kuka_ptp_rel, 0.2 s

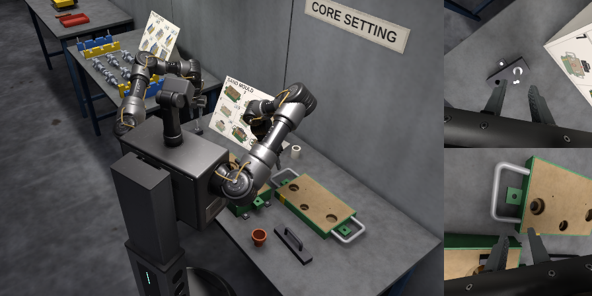R joints 119 7 -125 115 -72 16 3, 460 -187 135, 4 -36 -93, 11 -93 36, 32. L joints 111 36 -125 86 -69 19 -17, 581 354 119, 0 0 -100, 43 -90 0, 36. Torso joints 735. Base. Camera -667 -737 1269, 62 46 -64, 59 -81 -1

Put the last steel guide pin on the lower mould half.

L: PTP_REL {A1 -1.83, A2 -0.12, A3 -0.06, A4 -0.55, A5 1.20, A6 -1.13, A7 -0.03}
